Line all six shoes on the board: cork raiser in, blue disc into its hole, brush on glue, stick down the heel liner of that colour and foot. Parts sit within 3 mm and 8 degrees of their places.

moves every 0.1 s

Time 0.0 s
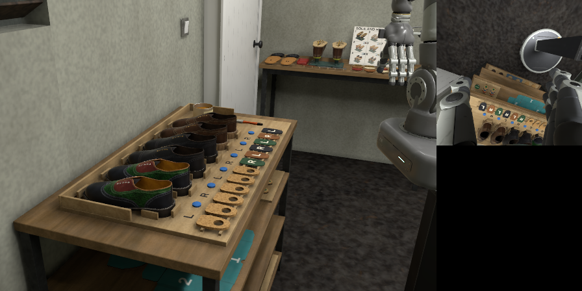C523 R655588612500600500502500400152t500408676i530590678m500590678r470590678e636479523

hold
B500500494
B500500480
B500500462
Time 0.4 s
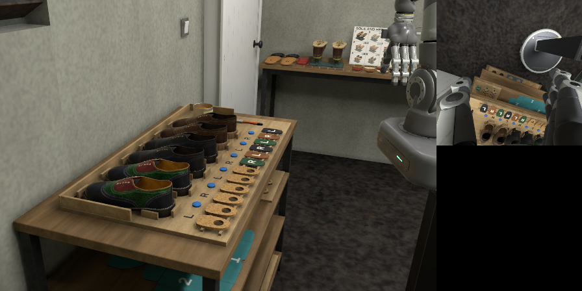C523 R660588611500600500498500400152t500408676i530590678m500590678r470590678e636479523

R501500500 B500500448
R502500500 B500500441
B500500441
B500500447
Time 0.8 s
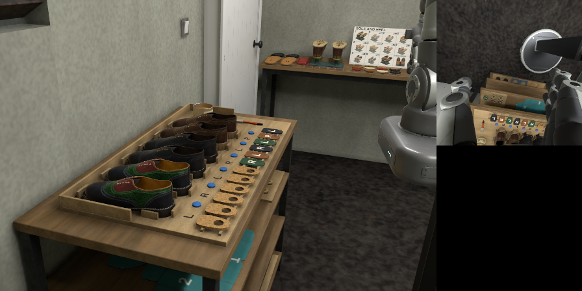C523 R681588608500600500481500402152t500408676i530590678m500590678r470590678e641479526

B500500461
R499500500 B500500480
B505500490
R498500500 B516500483
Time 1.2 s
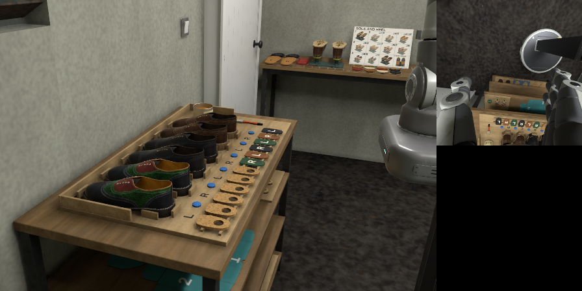C523 R687588606500600500475500403152t500408676i530590678m500590678r470590678e643479527

B531499467
B544498452
R499500501 B553497444
B555497442
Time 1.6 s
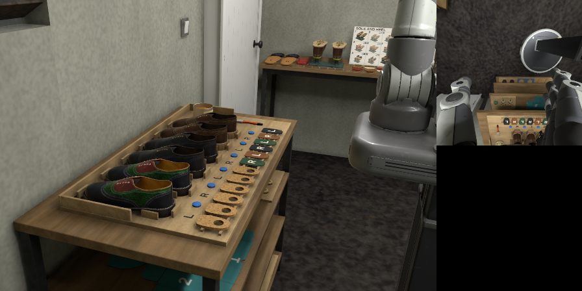C523 R684588606500600500460500408152t500408676i530590678m500590678r470590678e631479533

R501500500 B552497445
B544498454
B532499467
B517500482
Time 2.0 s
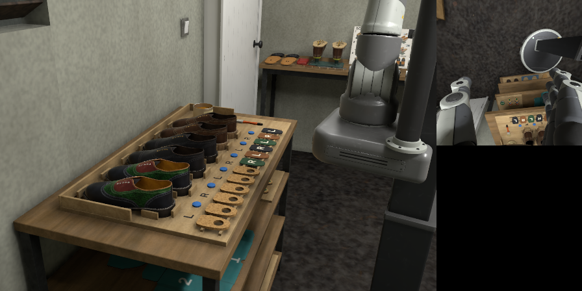C523 R680588607500600500449500414152t500408676i530590678m500590678r470590678e618479542

R501500499
hold
hold
hold
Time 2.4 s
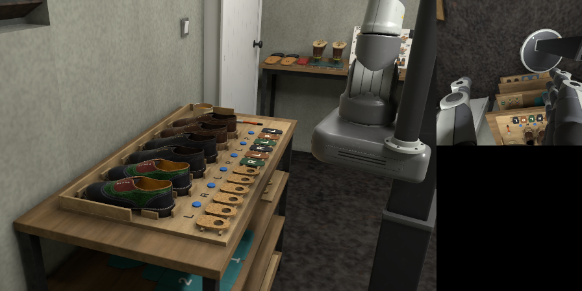C523 R681588607500600500449500414152t500408676i530590678m500590678r470590678e617479542

hold
hold
hold
hold
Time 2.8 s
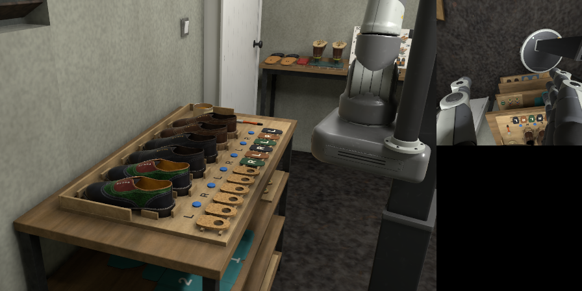C523 R681588607500600500449500414152t500408676i530590678m500590678r470590678e617479542

hold
Ri500507497r500507497
Ri500517491r500517491
Ri500523487r500523487
Ri500522486r500522486
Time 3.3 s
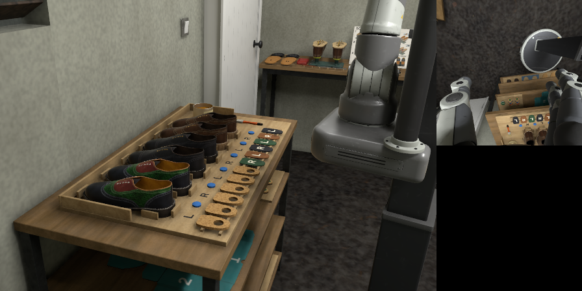C523 R681588607500600500449500414152t500408676i530604671m500590678r470604671e617479542

Ri500516489r500516489
Ri500511492r500511492
Ri500507495r500507495
Ri500505496r500505496
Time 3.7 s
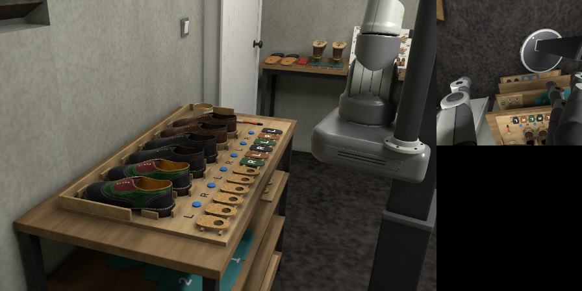C523 R681588607500600500449500414152t500407676i530623659m500590678r470623659e617479542

hold
hold
Ri500501499r500501499e495501505
hold
Re493501507
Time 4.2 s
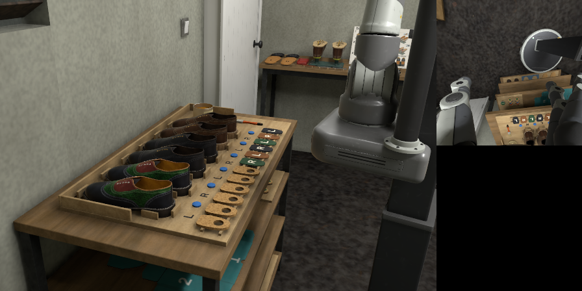C523 R681588607500600500449500414152t500407676i530624657m500590678r470624657e616479543

hold
Re493501507
Re492502508
Re492502508
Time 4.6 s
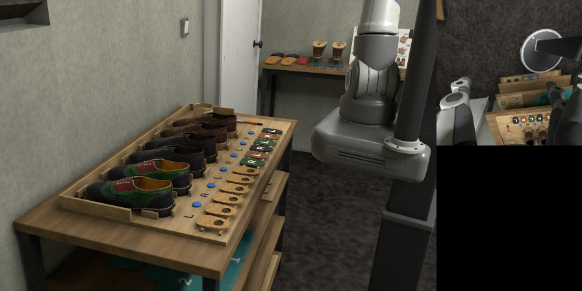C523 R681588607500600500449500414152t500407676i530625657m500590678r470625657e613480546

Re492502508
Re492502509
Re492502509
Re491503510
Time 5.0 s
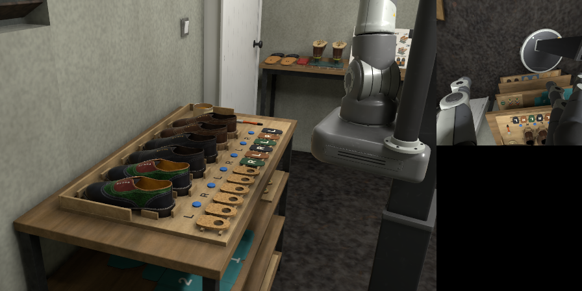C523 R681588607500600500449500414152t500407676i530625657m500590678r470625657e609481550

Re490504511
Re490504511
Re490504512
Re489505513
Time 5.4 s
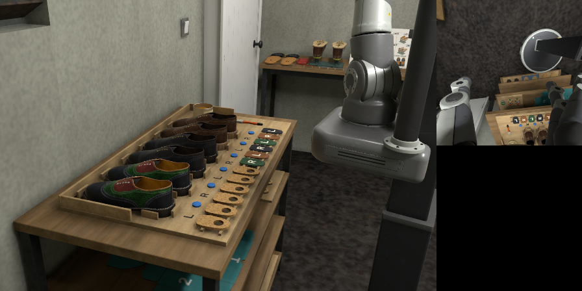C523 R681588607500600500449500414152t500407676i530625657m500590678r470625657e605482555

Re488507515
Re488508515
Re488508516
Re487509517
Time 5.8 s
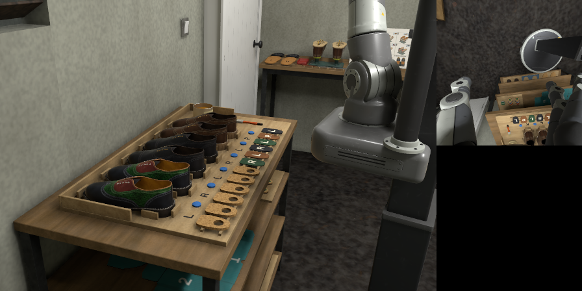C523 R681588607500600500449500414152t500407676i530625657m500590678r470625657e599486561

Re487510518
Re487512518
Re488513519
Re488513519
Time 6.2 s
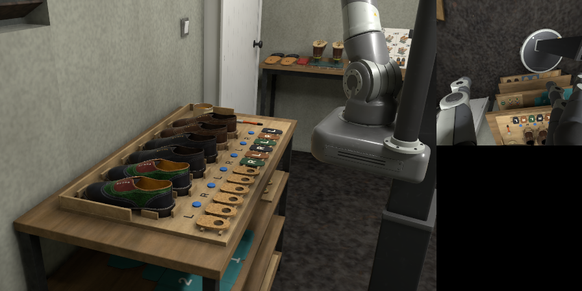C523 R681588607500600500449500414152t500407676i530625657m500590678r470625657e594491569

Re488514520
Re489516520
Re490517519
Re491518519
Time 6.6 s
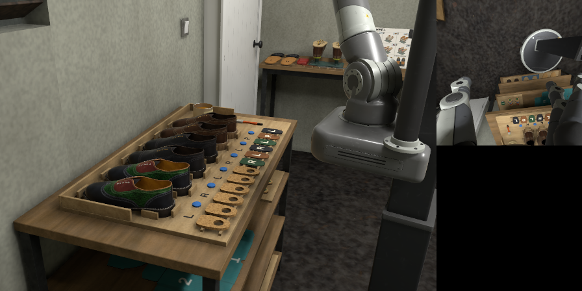C523 R681588607500600500449500414152t500407676i530625657m500590678r470625657e589497578

R498500499t500504500m500496500e490517517
R489501494499500499500t500512500m500488500e483510507
R478502489499499498500e474502494
R466503483499499498500t500510499m500490499e462500485
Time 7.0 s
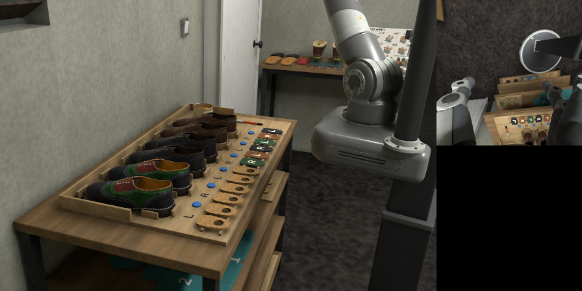C523 R676588605502600500449501414139t500417677i530625657m500580679r470625657e581502581

R458504478498499497500t500508499m500490499e450511488
R453504476497499497500t500507500m500489500e439526494
R449505476497498497500t500507500m500488500e437528487
R447505474497498496500t500507500m500488500e438524473
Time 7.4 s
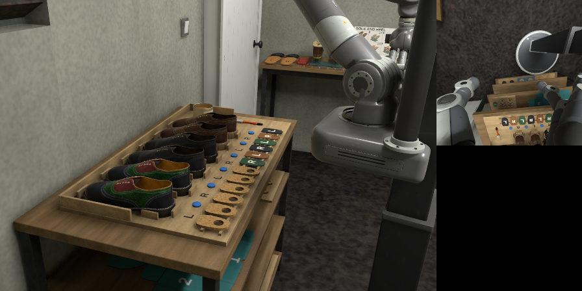C523 R656590595507600498451502413119t500425676i530625657m500567678r470625657e555510575

R446505472496499496500t500507500m500488500e440524463
R445505472496499497500t500508500m500488500
R445505473496498497500t500508499m500488500
R446505472496498497500t500509500m500488500
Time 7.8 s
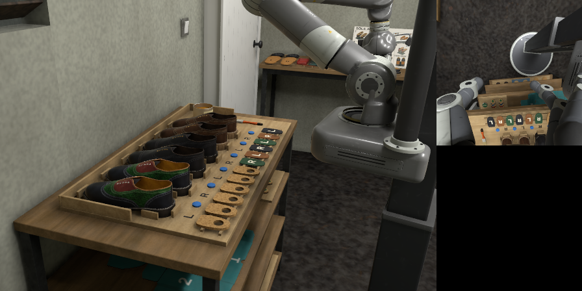C523 R633592583514599494454502411096t500434676i530625657m500553678r470625657e529523556

R446505472496499497500t500509500m500488500
R456504477497499497500t500510500m500488500
R478503488t500510500m500488500
R495501497t500510500m500488500
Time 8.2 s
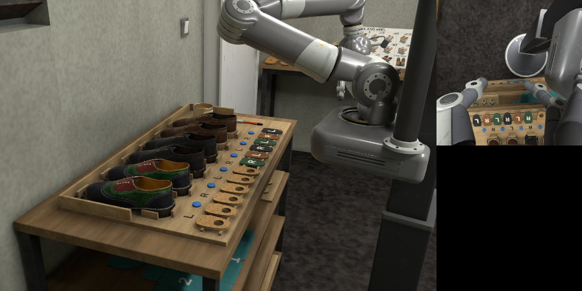C523 R615594573520598492455502411072t500444676i530625657m500539678r470625657e514537534

Rt500510500m500495500
Rt500511500m500495500
R499500500t500512500m500497500
Rt500512500
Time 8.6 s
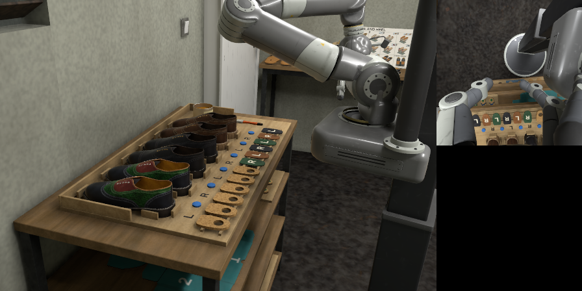C523 R615594574519598491455501411053t500455676i530625657m500531678r470625657e515536535

Rt500512500m500498500
Rt500503499i500499501m500494499r500499501
Rt500510497i500495505m500482495r500495505
Rt500502500i500501500m500499500r500501500
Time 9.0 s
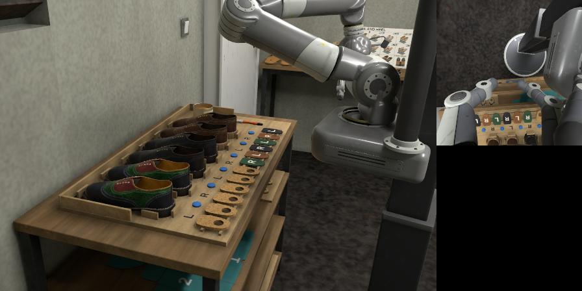C523 R615594574519598491455500411036t500465675i530624658m500524677r470624658e515536535

R500500500499499500500t500509499i500497502m500492498r500497502
R500501500499498500500t500501501i500502498m500510502r500502498
R499501500498496500500i500503497r500503497
R498501500497494501500i500503497m500508502r500503497
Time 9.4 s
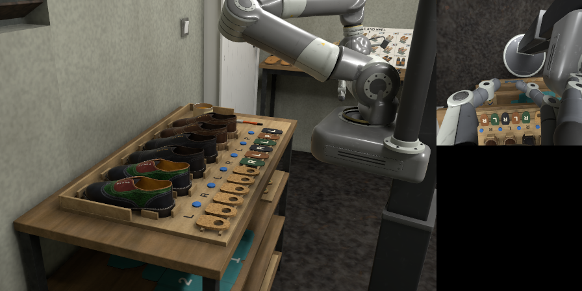C523 R615594574519598490458499409033t500469675i530621661m500526677r470621661e515535534

R497502501496493501500i500505496m500504501r500505496e501497500
R497503501495491501500
R497503502494489501500i500503497r500503497e501497500
R496503501493488502500i500503497r500504497e501497500
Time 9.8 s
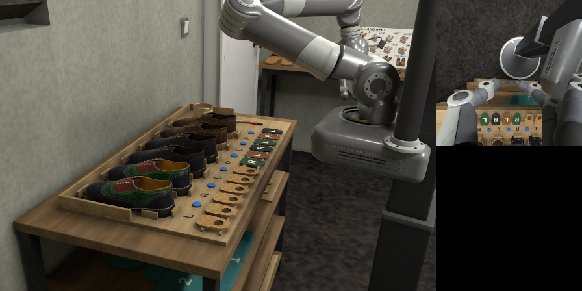C523 R613595574519597485471491405037t500469676i530622659m500529678r470622659e516534534

R495504501493486502500i500503497e503497500
R494504502492484503500r500503497e502496499
R494504502491483503500e502494499
R493505503490481504500i500505496e503493500
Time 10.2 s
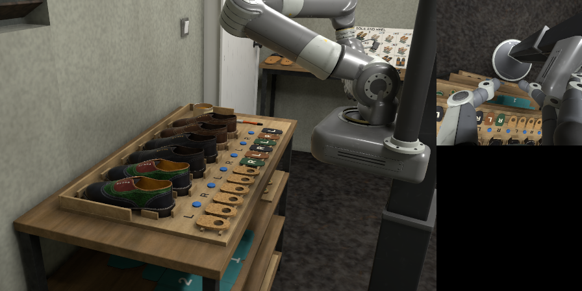C523 R611597575520595477495478403037t500469676i530622660m500529678r470625657e516532534

R492506503489479504500e503494499
R491506502489478505500i500502498e503494498
R489506503489477506500e503493498
R489507503488475507500e503493498
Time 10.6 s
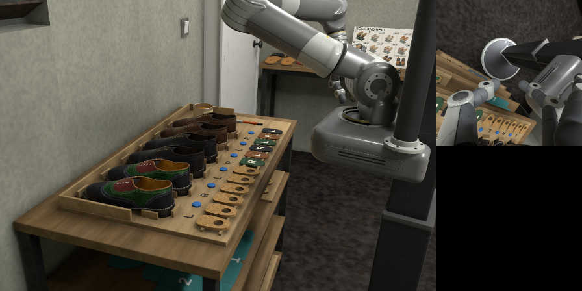C523 R607599576522592468529463412037t500469676i530625657m500529678r470625657e518529533

R488507503487474507500e504493498
R487507503486473508500e504492497
R485508503485472509500e504492498
R484509503485471510500e504492498
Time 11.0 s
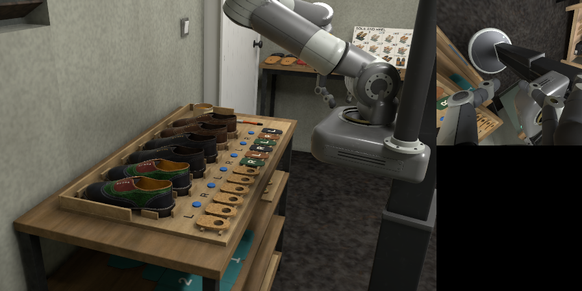C523 R601603577526587458566452442037t500469676i530625657m500529678r470625657e519526532

R483508503485470511500e505491497
R481508503484469512500e505491497
R480509502483469513500e505491497
R478509502483468513500e505491496
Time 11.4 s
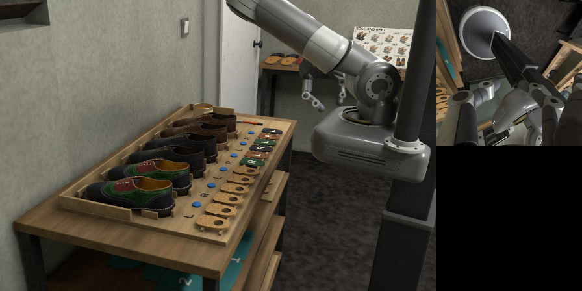C523 R593607578533581451590458492037t500469676i530625657m500529678r470625657e521522531

R477509501483467514500e505491495
R475509500482467515500e505491496
R474509500481467515500e506491497
R473508499481467515500e507490496
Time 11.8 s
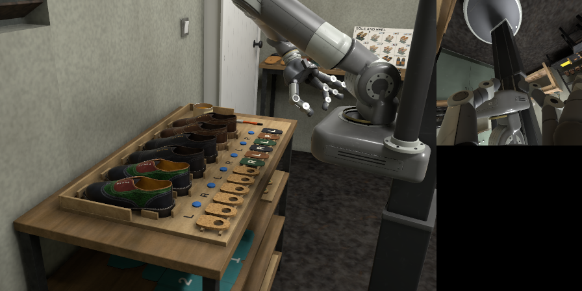C523 R582610578542575449587484547037t500469676i530625657m500529678r470625657e523518529

R472508498481467516500e506490496
R470507496480467516500e506490496
R469507495480467516500e507491495
R468507494480467516500e507491495
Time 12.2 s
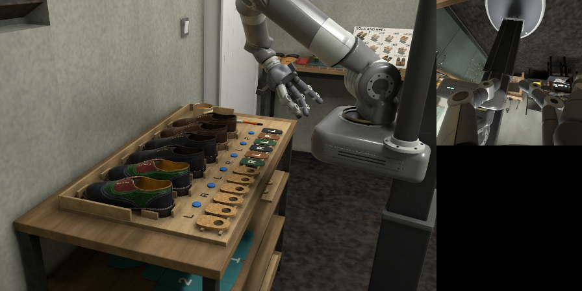C523 R570614577551570451551521583037t500469676i530625657m500529678r470625657e526514527

R467506492480467516500e507490495
R466504491479467516500e507490495
R466504489479467515500e507491495
R465503487480467515500e507491495
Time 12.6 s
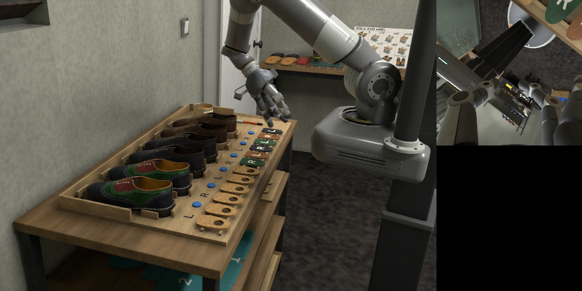C523 R555616573559569457497555583037t500469676i530625657m500529678r470625657e529510524

R465502485480468515500e508491495
R465502483479469515500e508491496
R466501481479470514500e508491497
R467500478480471514500e508491496
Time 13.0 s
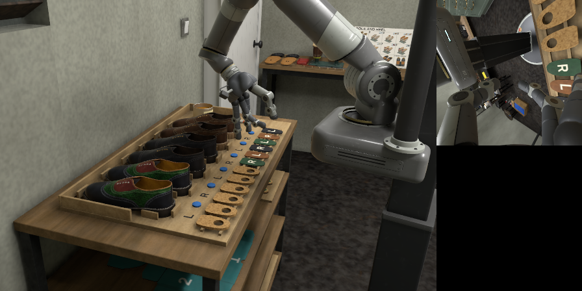C523 R539617566563570465449571549037t500469676i530625657m500529678r470625657e532506522

R467500475480471514500
R469499473481472513500
R470498472481473513500
R472497471481474512500
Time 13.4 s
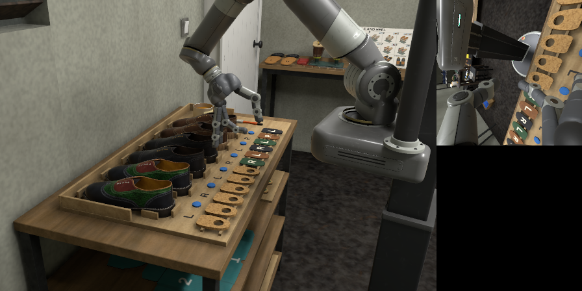C523 R525616554562573471424565499037t500469676i530625657m500529678r470625657e536502521

R473495471483475512500
R475494471484475511500
R477493471484476511500
R479492473485478510500
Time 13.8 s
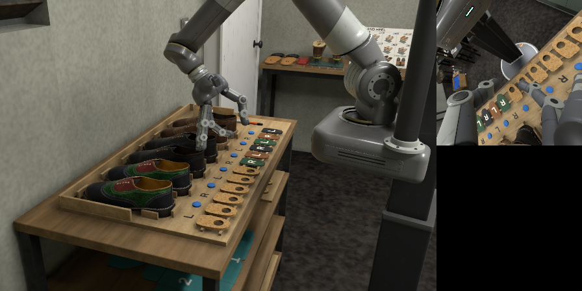C523 R514614541560577476423545454037t500469676i530625657m500529678r470625657e540499520

R481491474487479509500
R483491474488481508500
R485491475488482508500
R487491477489483507500
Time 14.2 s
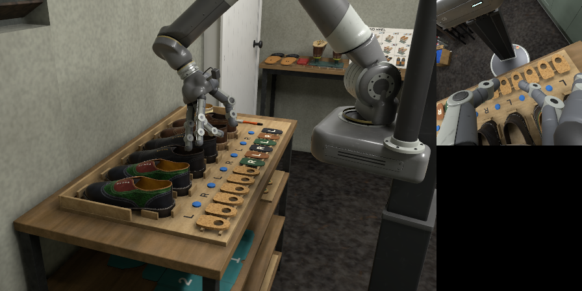C523 R506610530556580479438524426037t500469676i530625657m500529678r470625657e543496519

R489492479491485506500
R490492480492486506500
R491493483493488505500
R493493486494489504500
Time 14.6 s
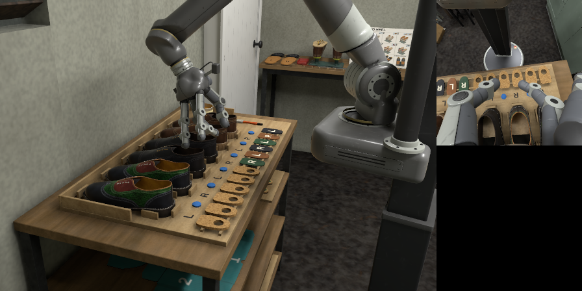C523 R501607521553582481455509411037t500469676i530625657m500529678r470625657e545495518

R495494488494491504500
R496495490495493503500
R497496492497495502500
R497498495498497502500
